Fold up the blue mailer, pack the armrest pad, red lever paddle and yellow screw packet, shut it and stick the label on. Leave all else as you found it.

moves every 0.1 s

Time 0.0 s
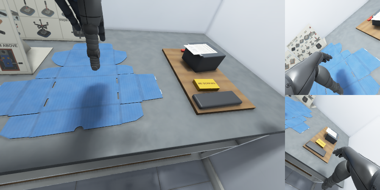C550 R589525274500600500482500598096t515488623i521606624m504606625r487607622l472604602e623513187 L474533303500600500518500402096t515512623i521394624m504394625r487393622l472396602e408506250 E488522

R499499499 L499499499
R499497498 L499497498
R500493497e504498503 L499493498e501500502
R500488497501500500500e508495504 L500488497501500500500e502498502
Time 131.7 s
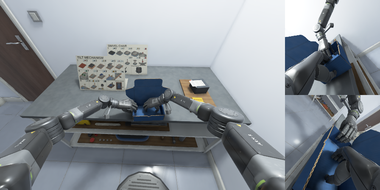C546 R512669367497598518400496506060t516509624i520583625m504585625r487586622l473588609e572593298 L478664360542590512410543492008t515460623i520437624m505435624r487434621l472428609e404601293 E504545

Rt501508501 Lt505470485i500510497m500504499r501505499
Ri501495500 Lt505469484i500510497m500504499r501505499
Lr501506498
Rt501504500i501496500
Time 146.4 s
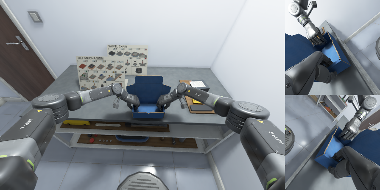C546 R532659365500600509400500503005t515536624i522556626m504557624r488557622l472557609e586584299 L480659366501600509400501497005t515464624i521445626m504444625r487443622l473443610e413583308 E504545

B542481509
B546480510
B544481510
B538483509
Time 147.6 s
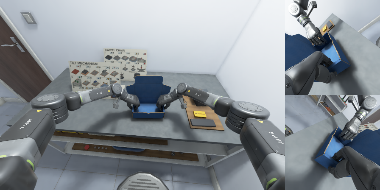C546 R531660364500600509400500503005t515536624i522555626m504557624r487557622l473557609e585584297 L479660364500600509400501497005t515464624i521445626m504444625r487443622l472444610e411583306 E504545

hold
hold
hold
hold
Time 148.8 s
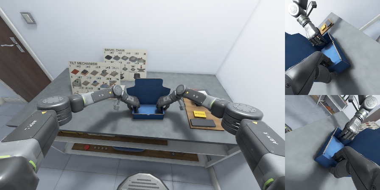C546 R531664365501600509400500504005t515536624i522555626m504557624r488556621l473557609e582586297 L479664365500600509400501498005t515464624i521445626m504444625r487444622l473444609e413586306 E504545

R501500499 L500500499
hold
Rt501512496i499493497m500499500r500498499 Lt500487496i500507498m500502499r500502499l500502499
Rt500504499i500498499r500499500 Lt500496499i500502499m500501500r500501500l500501500
Rt500499500i500501500m500501500r500501500l500501500 Lt500501500i500499500m500499500r500499500l500499500
Rt500499500i500501500m500501500r500501500l500502500 Lt500501500i500498500m500498500r500499500l500498500
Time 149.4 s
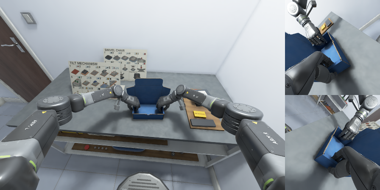C546 R531664365501600509400500504007t515535624i522557626m504558625r488558622l473557609e582586297 L480664365499600509400500497007t515466625i521444626m504443625r487443622l473443610e414586306 E504545

Rt500498500i500502500m500502500r500502500l500502500 Lt500501500i500498500m500498500r500498500l500498500
Rt500498500i500502500m500503500r500502500l500503500 Lt500502500i500498500m500497500r500497500l500497500
Rt500494500i500507500m500506500r500505500l500507500 Lt500505500i500493500m500495500r500495499l500493500
Rt500490500i500513499m500511500r500510500l501509500 Lt500510500i500488500m500490500r500491500l501491500
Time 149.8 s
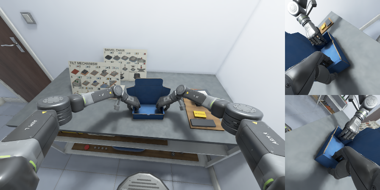C546 R532665365501600509400500504016t515531624i522562626m504563625r488562622l473563609e582587297 L479665365499600509400500497015t515469625i521439626m503439625r487439621l473437609e414586306 E504545

Rt500489500i499513499m500512500r500513500l499513500 Lt500511500i500486500m500488500r500490500l500487500
Rt500492500m500508501l500510500 L500498499r500490500
Rr500505500 Li500496500l499493500
hold
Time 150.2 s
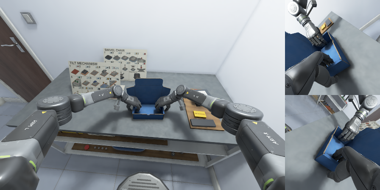C546 R532665365501600509400500504036t515522624i521573625m504573626r488573622l473575609e582586297 L479665365499600509400500497036t514479625i521428626m503428625r487427621l472426610e414586306 E504545

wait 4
R500498499 L500498499
R500495498 L500495499
R500490498 L500490498
R500480497 L500480497
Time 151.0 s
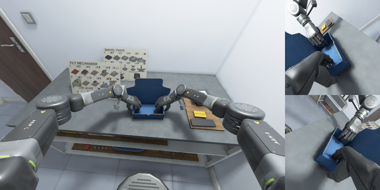C546 R532663365501600509400500504036t515521624i521573625m504573626r488573622l473575609e583585297 L479663365499600509400500497036t514479625i521428626m503428625r487427621l472425610e413585306 E504545

R499471495501500501500 L499470496500500499500
R500465493502501503500 L501464493500500496500
R501466489504501507500 L504463489500500491500
R502470485508502514500 L511465483500499483500
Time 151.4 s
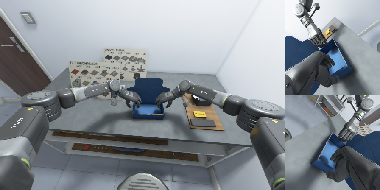C546 R531650362496599512400495505036t515521624i521573625m504573626r488573622l473575609e593579294 L480649362506599509400506497036t514479625i521428626m503428625r487427621l472425610e405579305 E504545

R502474482513502521500 L517468477500498475500
R501475482516503525500 L520473472501496471500
R497473484518504526500 L522475470501493469500
R493468487518505527500 L522477468501490468500
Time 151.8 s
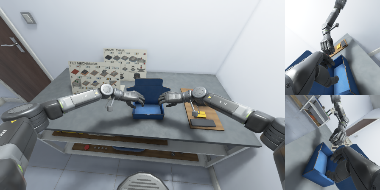C546 R530638356465587534408462504036t515521624i521573625m504573626r488573622l473575609e608587278 L490636352543589512411544492036t514479625i521428626m503428625r487427621l472425610e393587294 E504545

R489464491518506527500 L522479468501488469500
R487460497519507526500 L521482470500486471500
R484456501519508526500 L520485471499483473500
R483451506518509526500 L517490474497480476500
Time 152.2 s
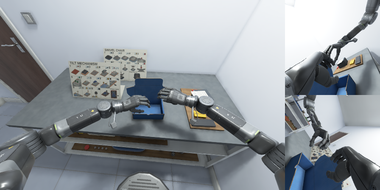C546 R524620356442557558429430497036t515521624i521573625m504573626r488573622l473575609e609602265 L500627340572565524440576477036t514479625i521428626m503428625r487427621l472425610e391607276 E504545

R482448510517510526500 L513494476495477479500
R483448514515511525500 L508501480492476485500
R484448518513513525500 L504508484488475490500
R486448523510514525500 L500515489485477497500
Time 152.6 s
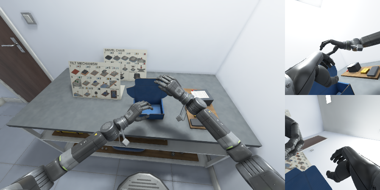C546 R517596362438520576457410489036t515521624i521573625m504573626r488573622l473575609e592619263 L504627332574551543470583452036t514479625i521428626m503428625r487427621l472425610e401627252 E504545

R488448526508514524500 L496521492483480504500
R491451531504515524500 L494523494483486510500
R495454534500517524500 L493524495483490515500
R500461536495518523500 L492524494482494519500
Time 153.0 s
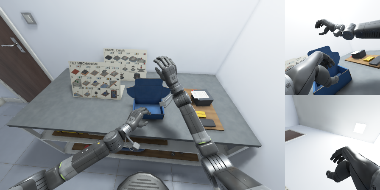C546 R514574375454495589488401489036t515521624i521573625m504573626r488573622l473575609e564627268 L502637329556570544475564428036t514479625i521428626m503428625r487427621l472425610e400626253 E504545

R505469535490518522500 L492522491482497522500
R510482531484518519500 L493517489482500526500e498480544
R509496519484513512500 L494511488484503525500
R506500507491506506500 L496505492490503517500
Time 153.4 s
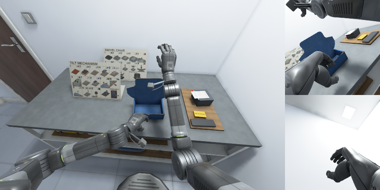C546 R518567388477504597514401508036t515521624i521573625m504573626r488573622l473575609e538624272 L498646324527593523459533415036t514479625i521428626m503428625r487427621l472425610e399618270 E504545

R503500501 L500501496496501507500
hold
L501499499
hold
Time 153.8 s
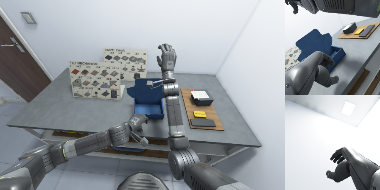C546 R518567389478506597516402510036t515521624i521573625m504573626r488573622l473575609e535624272 L497646323521596519457527414036t514479625i521428626m503428625r487427621l472425610e400617272 E504545

hold
hold
L501499500
hold
L501499500
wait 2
R502501498
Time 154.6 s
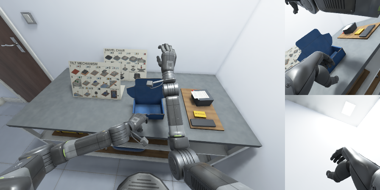C546 R518567389478506597516402510036t515521624i521573625m504573626r488573622l473575609e535624272 L497646324522596519457527414036t514479625i521428626m503428625r487427621l472425610e400618272 E504545

R505507497499500499500
R510519494496501498500
R517533490493501497500
R521546485490500496500
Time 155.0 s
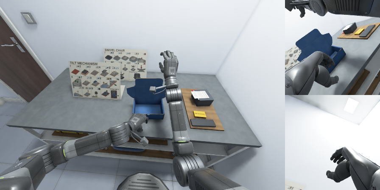C546 R523578386479514597512402517036t515521624i521573625m504573626r488573622l473575609e540628267 L497646324522596519457527414036t514479625i521428626m503428625r487427621l472425610e400618272 E504545

R523558478487499495500
R521567469484497494500e540520457
R517573459482494492500e544517449
R510577448479491490500e549511443
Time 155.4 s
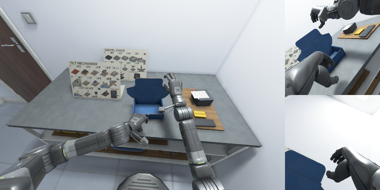C546 R531609371476539589500409541036t515521624i521573625m504573626r488573622l473575609e556636250 L497646324522596519457527414036t514479625i521428626m503428625r487427621l472425610e400618272 E504545

R504576438478488490500e552503440
R497572430477484491500e552495441
R491568422476481491500e551487444
R487559417477480492500e548481449
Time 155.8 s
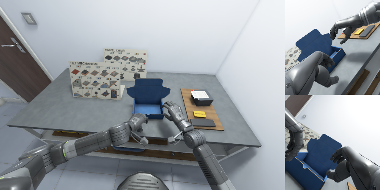C546 R528640339466570563476429566036t515521624i521573625m504573626r488573622l473575609e578635225 L497646324522596520457527414036t514479625i521428626m503428625r487427621l472425610e400618273 E504545

R485549414478479494500e544476455
R485537419479480497500e539474464
R486527426482482498500e533475472
R489518440486485499500e525478480
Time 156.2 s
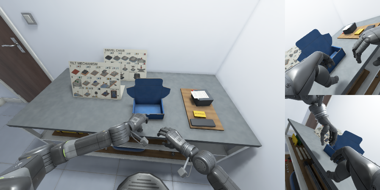C546 R522656304457585531453450573036t515521624i521573625m504573626r488573622l473575609e594624208 L497646324521596520457527414036t514479625i521428626m503428625r487427621l472425610e400617273 E504545

R493511456489489500500e518484487
R496505476493494500500
R498501492497497500500
R499499500
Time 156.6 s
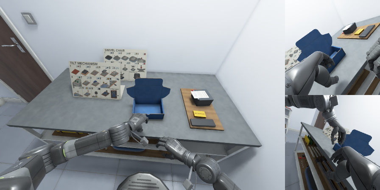C546 R520658294455587521447456572036t515521624i521573625m504573626r488573622l473575609e599620204 L497646324521596520457527414036t514479625i521428626m503428625r487427621l472425610e400618273 E504545

L500500501
hold
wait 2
R500500502
hold
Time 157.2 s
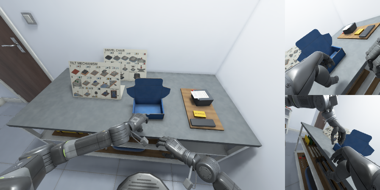C546 R520658295455587521447456572036t515521624i521573625m504573626r488573622l473575609e599620205 L497646324521596520457527414036t514479625i521428626m503428625r487427621l472425610e400618273 E504545

R500500502
hold
R499500501
hold
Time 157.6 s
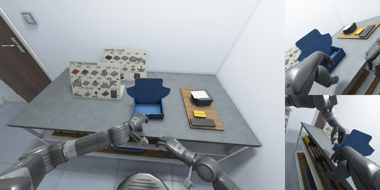C546 R520658295455587521447456572036t515521624i521573625m504573626r488573622l473575609e599620205 L497646324521596520457527414036t514479625i521428626m503428625r487427621l472425610e400618273 E504545

B500498497
B501491488
B501481474
B501470460
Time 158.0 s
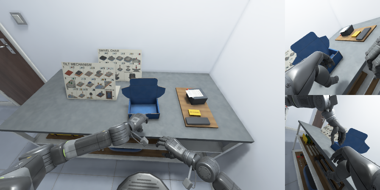C546 R521658295456587521447456572036t515521624i521573625m504573626r488573622l473575609e599620206 L498646324522596520457528414036t514479625i521428626m503428625r487427621l472425610e399618271 E504545

B501460448
B501453439
B500449433
B500446428
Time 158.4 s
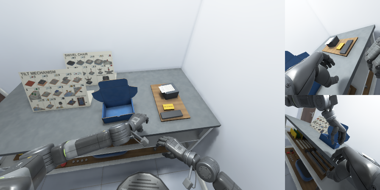C546 R521658295455587520447456572036t515521624i521573625m504573626r488573622l473575609e597620207 L497646324522596519457527414036t514479625i521428626m503428625r487427621l472425610e396618269 E504545

B500446428
B500449431
B500452435
B500457442
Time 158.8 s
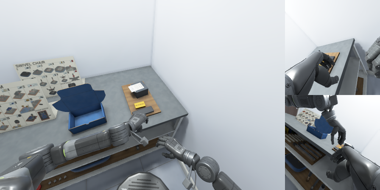C546 R520658295455587520447455572036t515521624i521573625m504573626r488573622l473575609e596620207 L497646324521596519457527414036t514479625i521428626m503428625r487427621l472425610e396618270 E504545

B500465453
B501475466
B501485480
hold
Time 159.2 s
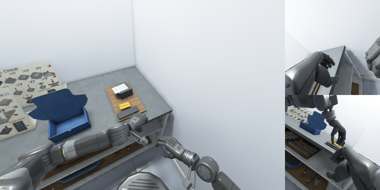C546 R519658295455587520447455572036t515521624i521573625m504573626r488573622l473575609e597620205 L496646324521596520457527414036t514479625i521428626m503428625r487427621l472425610e397617273 E504545

hold
hold
hold
hold
